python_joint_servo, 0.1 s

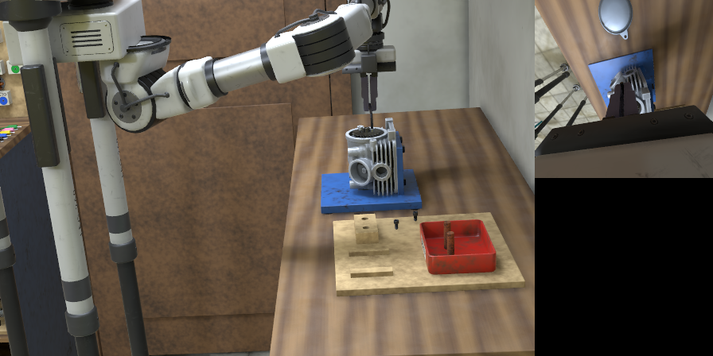R joints 19 104 -85 100 105 -94 -8, 660 267 175, -1 -3 -100, 100 1 -1, 4. Torso joints 651. Base. Camera 628 -1573 657, -10 94 -32, 99 8 -8
arm.servo_j([0.323, 1.821, -1.480, 1.744, 1.840, -1.648, -0.139])
arm.gripper.move(0.004)
torso.move(0.651)
base.move(0.000, 0.000, 0.000)

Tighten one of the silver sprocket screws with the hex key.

arm.servo_j([0.324, 1.840, -1.508, 1.694, 1.850, -1.625, 0.043])
arm.gripper.move(0.000)
